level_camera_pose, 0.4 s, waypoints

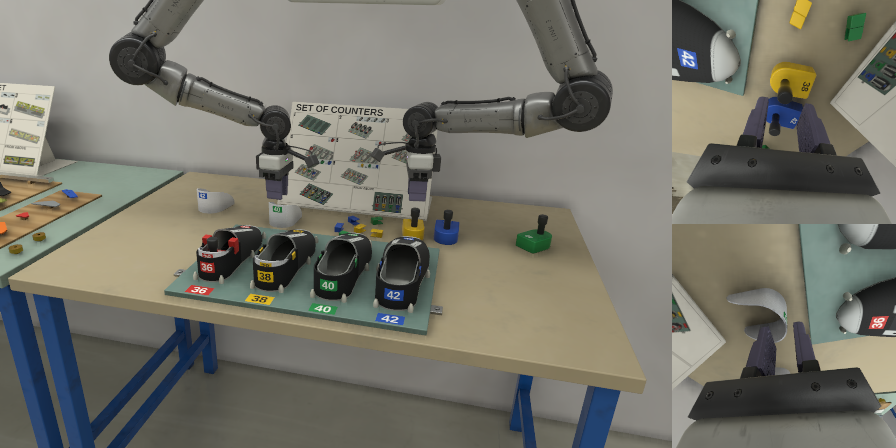R -138 442 1228, 0 100 0, -29 0 -96, 25. L 199 418 1171, 0 100 0, 7 0 100, 38. Base. Camera 538, 1 39 92, 100 -2 0
R465611557500600500471500404025 L550604543500600500507500600038 B500500500

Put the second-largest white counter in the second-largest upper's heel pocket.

R466618557
